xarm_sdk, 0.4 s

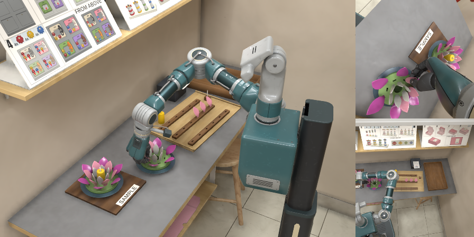R 499 -76 78, 2 -58 -81, 26 79 -56, 0, tips 15 41 124, 23 54 125, 7 53 125, -10 42 56, -22 42 51. Base. Camera -10 1113 1125, 25 -79 -56, -95 -30 0
arm.set_servo_cartesian([498.7, -75.5, 78.4, -145.5, 9.5, 168.0])
arm.set_gripper_position(0)
arm.move_thumb(15.4, 41.2, 124.0)
arm.move_index(23.4, 53.9, 125.1)
arm.move_middle(7.2, 52.9, 125.3)
arm.move_ring(-10.0, 41.9, 56.1)
arm.move_little(-21.9, 41.9, 51.0)
base.move(0.0, 0.0, 0.0)

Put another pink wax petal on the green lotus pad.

arm.set_servo_cartesian([497.5, -77.9, 72.9, -145.6, 9.9, 168.2])
arm.set_gripper_position(2)
arm.move_thumb(16.4, 57.2, 118.0)
arm.move_index(22.1, 46.5, 122.4)
arm.move_middle(5.7, 43.2, 120.3)
arm.move_ring(-10.1, 42.5, 56.0)
arm.move_little(-21.2, 41.1, 51.6)
base.move(-0.1, -0.1, 0.0)
